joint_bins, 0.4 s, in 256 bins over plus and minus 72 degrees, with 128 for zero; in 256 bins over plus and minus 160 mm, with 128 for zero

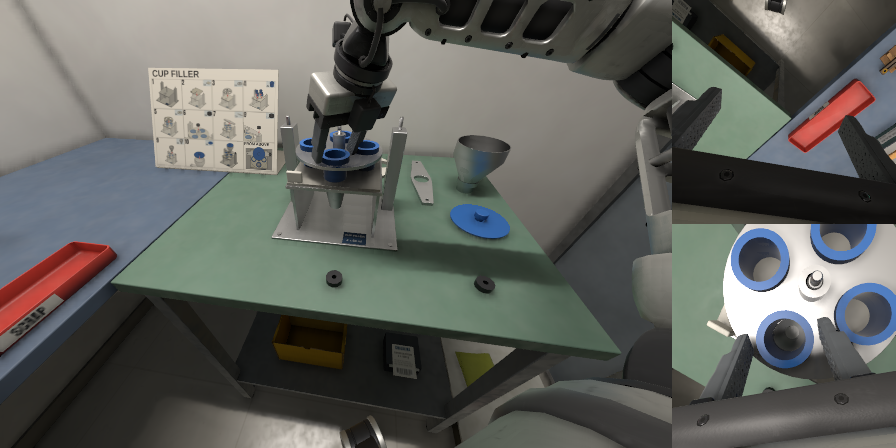R joints 125 47 -101 108 -82 81 51, 474 -171 188, 42 8 -91, 17 -99 -1, 61. L joints -14 143 63 94 -32 111 -127, 287 184 357, 0 0 -100, 0 100 0, 110. Torso joints 308. Base. Head -22 40. Camera 119 -31 340, 71 -28 -64, -37 -93 0

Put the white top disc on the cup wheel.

131 127 133 110 132 134 111 142 128 128 128 128 128 128 128 255 128 128 128 128 128 128
